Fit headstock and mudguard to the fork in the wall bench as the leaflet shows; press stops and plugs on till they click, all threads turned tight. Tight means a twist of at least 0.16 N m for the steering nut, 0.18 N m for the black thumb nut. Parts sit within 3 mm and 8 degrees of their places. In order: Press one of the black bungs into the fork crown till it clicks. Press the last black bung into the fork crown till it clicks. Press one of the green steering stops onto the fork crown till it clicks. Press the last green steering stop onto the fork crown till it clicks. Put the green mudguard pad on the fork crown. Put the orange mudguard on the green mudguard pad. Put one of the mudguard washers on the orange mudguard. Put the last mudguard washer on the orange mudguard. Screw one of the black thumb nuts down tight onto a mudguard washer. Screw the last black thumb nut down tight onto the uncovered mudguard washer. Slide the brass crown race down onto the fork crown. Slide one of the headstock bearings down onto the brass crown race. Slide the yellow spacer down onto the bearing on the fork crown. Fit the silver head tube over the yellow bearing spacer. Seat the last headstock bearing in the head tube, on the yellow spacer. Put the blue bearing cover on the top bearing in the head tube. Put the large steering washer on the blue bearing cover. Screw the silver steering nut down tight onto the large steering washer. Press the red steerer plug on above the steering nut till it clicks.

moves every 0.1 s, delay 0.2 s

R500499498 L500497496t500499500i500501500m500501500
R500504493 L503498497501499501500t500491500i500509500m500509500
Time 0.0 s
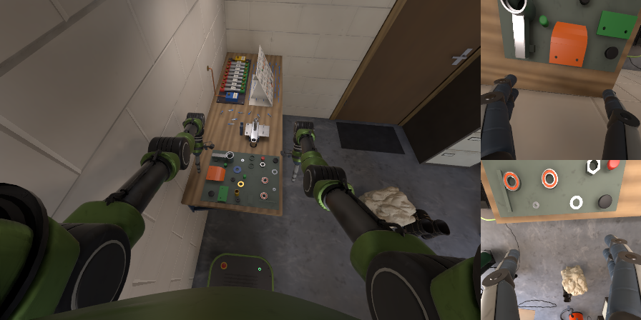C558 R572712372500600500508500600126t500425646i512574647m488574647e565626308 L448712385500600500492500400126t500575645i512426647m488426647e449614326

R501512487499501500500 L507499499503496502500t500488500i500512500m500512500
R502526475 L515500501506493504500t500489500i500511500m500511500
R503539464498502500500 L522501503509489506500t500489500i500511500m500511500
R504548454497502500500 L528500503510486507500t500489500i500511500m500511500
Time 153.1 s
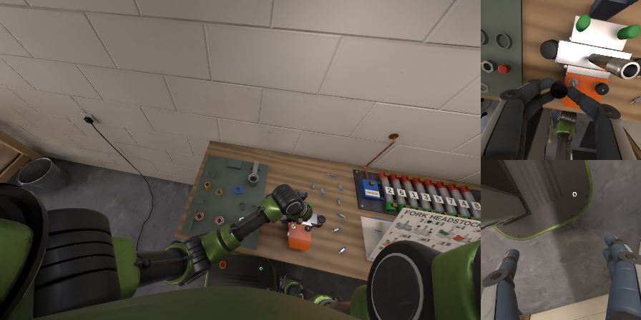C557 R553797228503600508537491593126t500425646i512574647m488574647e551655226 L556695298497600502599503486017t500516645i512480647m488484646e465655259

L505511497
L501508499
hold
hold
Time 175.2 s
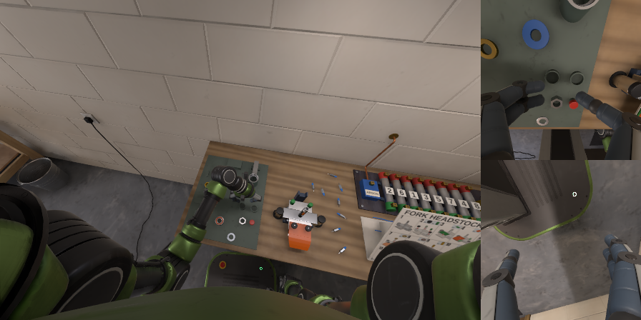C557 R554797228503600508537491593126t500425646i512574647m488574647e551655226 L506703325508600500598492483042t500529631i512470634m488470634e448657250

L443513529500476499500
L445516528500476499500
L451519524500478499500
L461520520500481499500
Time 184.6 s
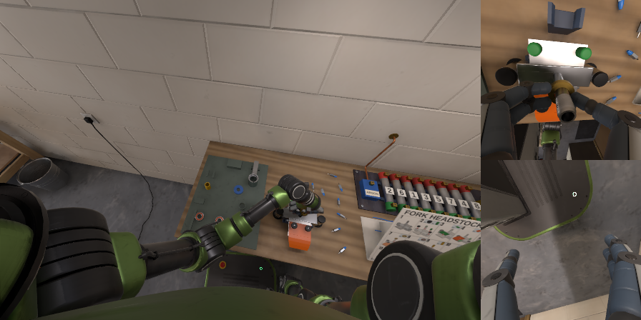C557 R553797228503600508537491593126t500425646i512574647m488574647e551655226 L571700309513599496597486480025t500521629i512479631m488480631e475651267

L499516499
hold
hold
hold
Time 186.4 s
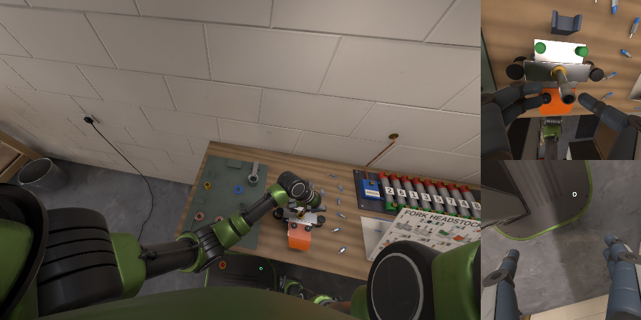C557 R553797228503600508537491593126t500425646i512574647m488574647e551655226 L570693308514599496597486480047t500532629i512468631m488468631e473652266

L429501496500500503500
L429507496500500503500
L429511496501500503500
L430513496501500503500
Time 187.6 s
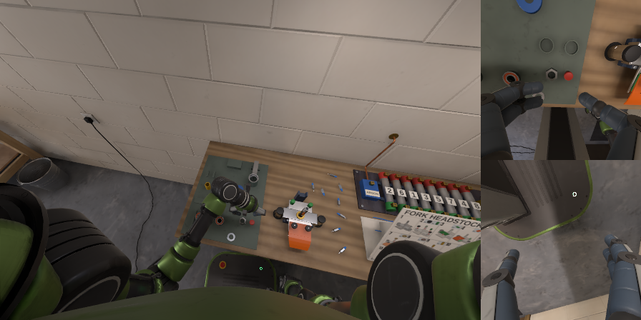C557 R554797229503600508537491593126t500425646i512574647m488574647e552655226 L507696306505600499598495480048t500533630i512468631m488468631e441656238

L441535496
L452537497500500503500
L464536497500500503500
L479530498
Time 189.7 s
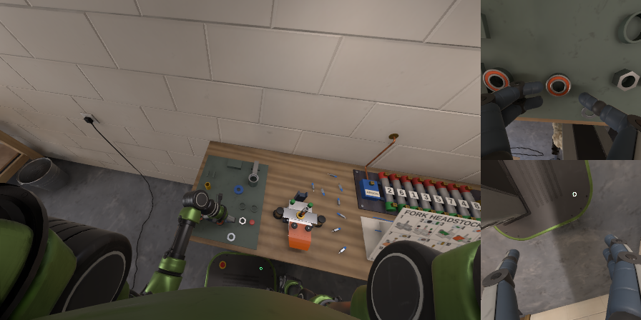C557 R554797229503600508537491593126t500425646i512574647m488574647e552655226 L478718305500600499598500480048t500533630i512468631m488468631e443653225

L498519501
L499516500
L500512500
hold
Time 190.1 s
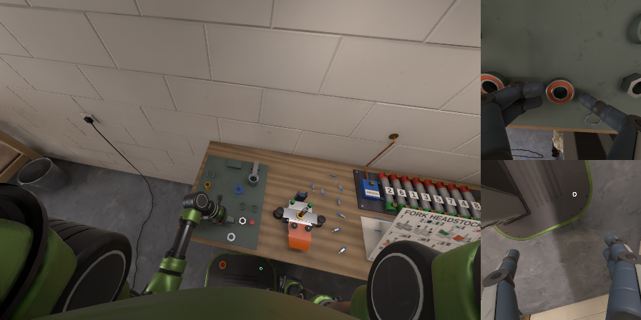C557 R554797229503600508537491593126t500425646i512574647m488574647e552655226 L477723305500600500598500480048t500533630i512468631m488468631e443653225

hold
L500502500
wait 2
Lt500496500i500504500m500504500
Lt500495500m500505500
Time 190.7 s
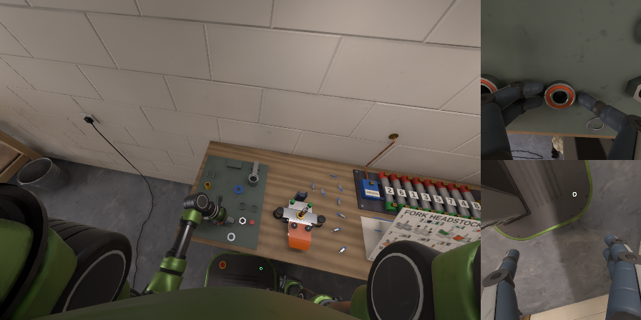C557 R554797229503600508537491593126t500425646i512574647m488574647e552655227 L477725305501600500598499480048t500533629i512468631m488468631e443654226

Lm500505500
Lt500495501i500505500m500505500
Lt500495501i500505500m500505500
Li500505500m500502500
Lt500499500i500501500
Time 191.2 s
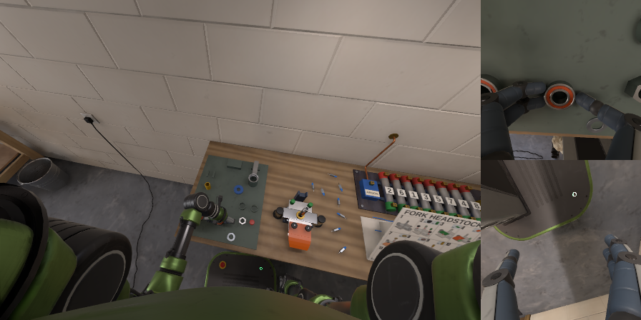C557 R554797229503600508537491593126t500425646i512574647m488574647e551655226 L478725305501600500598499480039t500529629i512472631m488473631e443654226

Lt500496498i500502498m500503498
Lt500493497i500504498m500505498
Lt500491496i500506497m500506497
L499500500m500506498
L499496500
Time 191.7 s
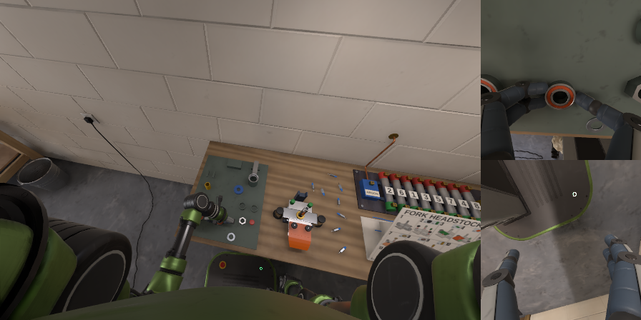C557 R554797229503600508537491593126t500425646i512574647m488574647e551655226 L478725305501600500598499480036t500527629i512475631m488474631e443654226

L500491500i500506498
L503487500m500506498
L508483500
L517480500
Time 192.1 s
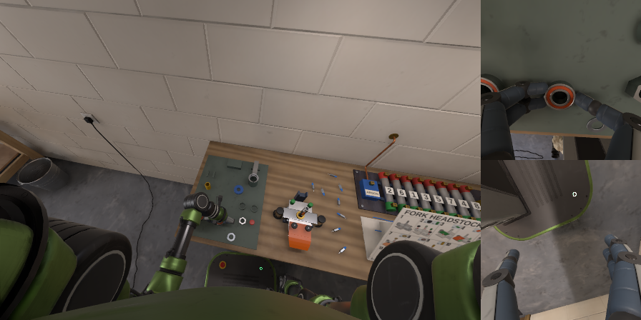C557 R554797229503600508537491593126t500425646i512574647m488574647e551655226 L477724305500600500598500480035t500526628i512475630m488475630e443654225

L527476501
L540472501
L551468502
L559466501
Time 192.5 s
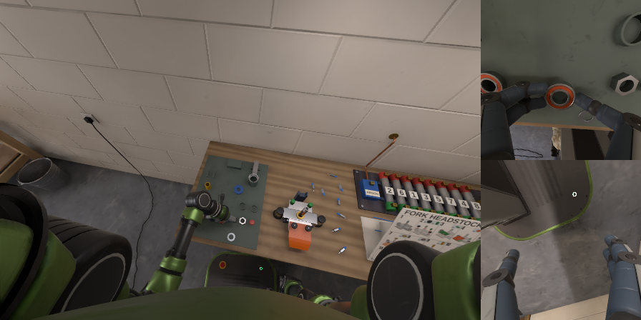C557 R554797229503600508537491593126t500425646i512574647m488574647e552655226 L480720305500600500598500480035t500526628i512475630m488475630e442654226

L563466501
L565467501
L566468501
L566470502
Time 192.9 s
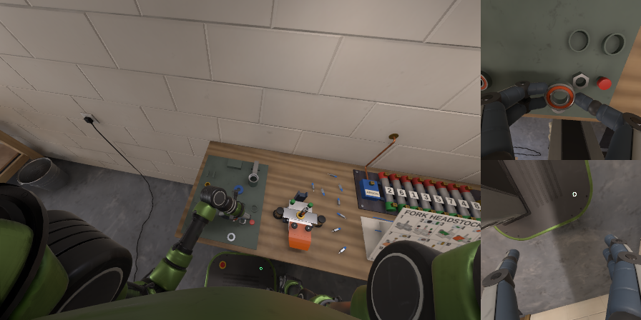C557 R554797229503600508537491593126t500425646i512574647m488574647e552655226 L495710306499600501598501480035t500526628i512475630m488475630e440655233

L567470502
L567471502
L567471501
L567472501
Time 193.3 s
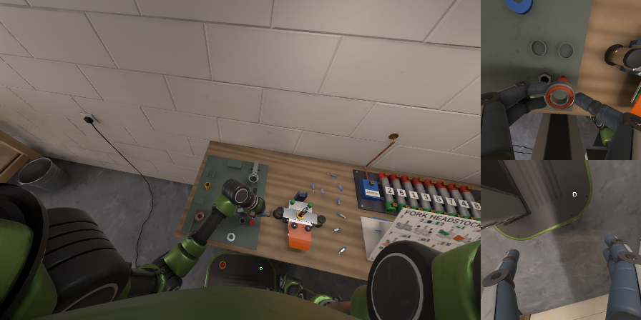C557 R554797229503600508537491593126t500425646i512574647m488574647e551655226 L517700307499600500598501480035t500526628i512475630m488475630e445657245

L567473501
L568474501
L568475501
L569477502
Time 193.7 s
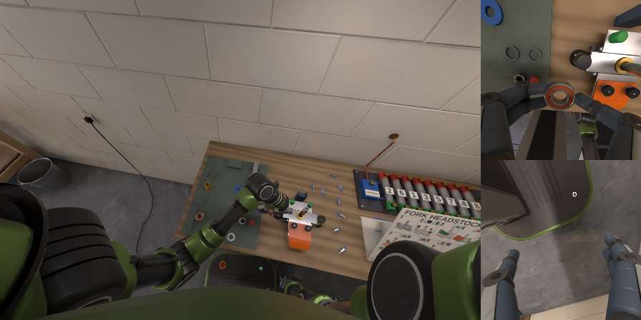C557 R553797228503600508537491593126t500425646i512574647m488574647e551655226 L538691307500600500598501480035t500526628i512475630m488475630e457656257

L567480501
L560487501
L549495500
L532503500
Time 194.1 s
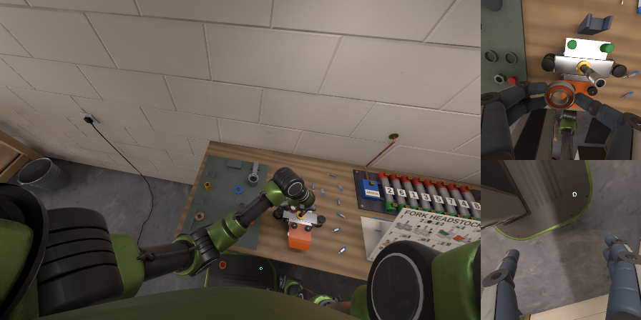C557 R553797228503600508537491593126t500425646i512574647m488574647e551655226 L559685308499600500598501480035t500526628i512475630m488475630e473652266

L516508500
L505509500
L501507500
L499504499
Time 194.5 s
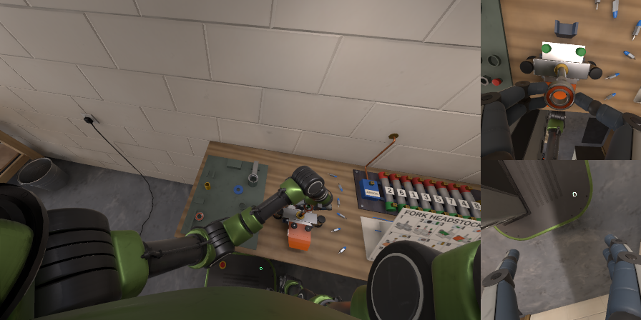C557 R553797228503600508537491593126t500425646i512574647m488574647e551655226 L571684308499600500598501480035t500526628i512475630m488475630e482648269

hold
hold
hold
hold
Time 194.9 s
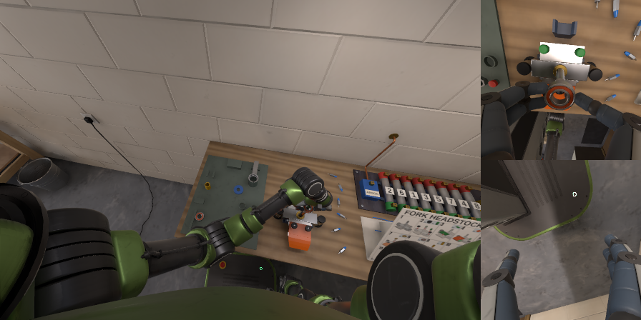C557 R553797228503600508537491593126t500425646i512574647m488574647e551655226 L572686309500600500598500480035t500526628i512475630m488475630e482648269

hold
hold
L498498499t500494498
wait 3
L498502500501500501500
L498505501
L499508501
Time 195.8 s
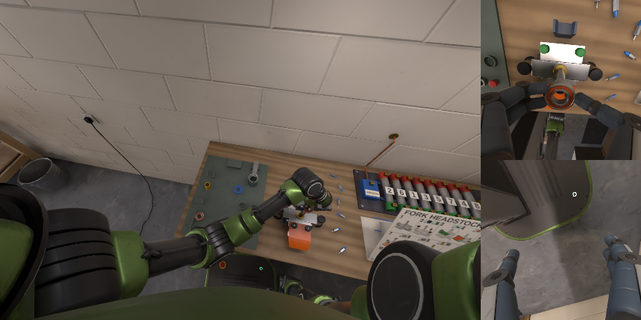C557 R553797228503600508537491593126t500425646i512574647m488574647e551655226 L572686309500600500598500480035t500526628i512475630m488475630e482648269

L499508500
L499508499501500500500
L499507499
hold
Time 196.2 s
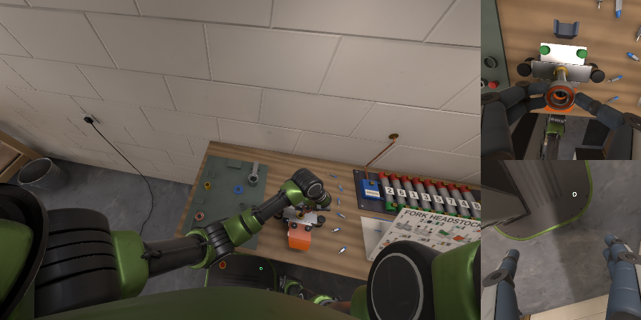C557 R553797228503600508537491593126t500425646i512574647m488574647e551655226 L572688309499600501598501480035t500526628i512475630m488475630e482648269

hold
hold
Lt500495499i500505499m500505499
L499501499t500498500i500502500m500502500
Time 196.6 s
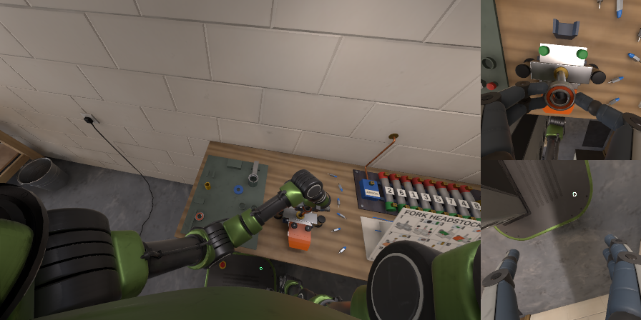C557 R553797228503600508537491593126t500425646i512574647m488574647e551655226 L572689309499600502598501480035t500526628i512475630m488475630e481648269

L499499499t500501500i500499500m500499500
L498496499t500502500i500498500m500498500
L498492499499500500500t500503500i500496500m500496500
L497488499498500499500t500503500i500496500
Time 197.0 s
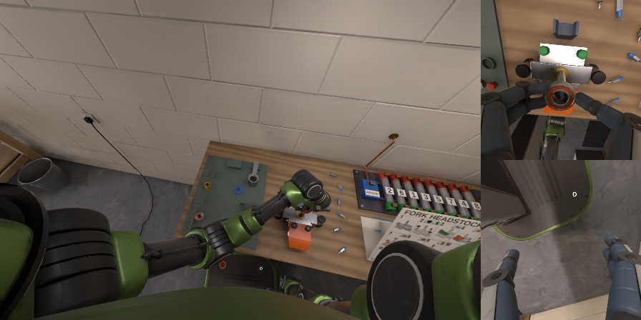C557 R553797229503600508537491593126t500425646i512574647m488574647e551655226 L572689309499600502598501480036t500527629i512475631m488474630e481648269

L497488499t500503500m500497500
Li500498500m500498500
hold
Li500499500m500499500
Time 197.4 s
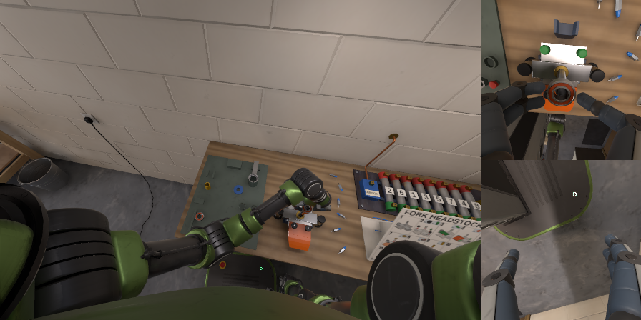C557 R553797228503600508537491593126t500425646i512574647m488574647e551655226 L571687309500600500598500480043t500531629i512471631m488471630e481648269

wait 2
Lt500492501i500509500m500508500
Lt500489501i500512500m500512500
Lt500488500i500512500m500512500
Lt500498499i500502499m500502500
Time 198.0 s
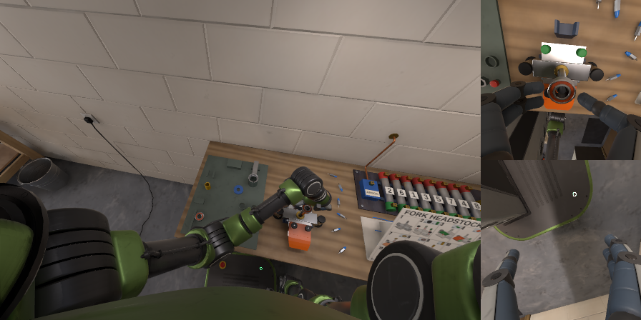C557 R553797228503600508537491593126t500425646i512574647m488574647e551655226 L571686309500600500598500480045t500532629i512469631m488470630e481648269

Lt500496498i500502499m500502499
Lt500494496i500503498m500503498
Lt500492497i500506498m500506498
Lt500493497
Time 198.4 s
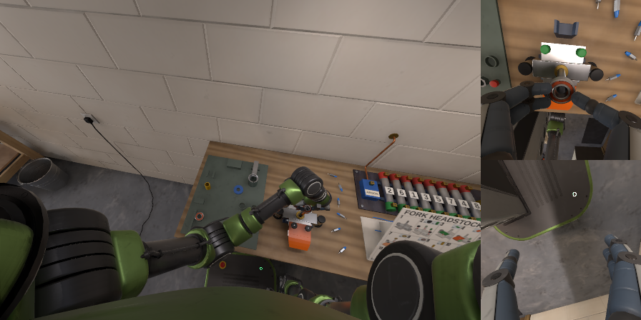C557 R553797228503600508537491593126t500425646i512574647m488574647e551655226 L571686309500600500598500480026t500523629i512479630m488479630e481648269

Lt500502502i500499501m500499501
Lt500500502i500501501m500501501
L499502499t500503503i500498502m500498502
L499505499
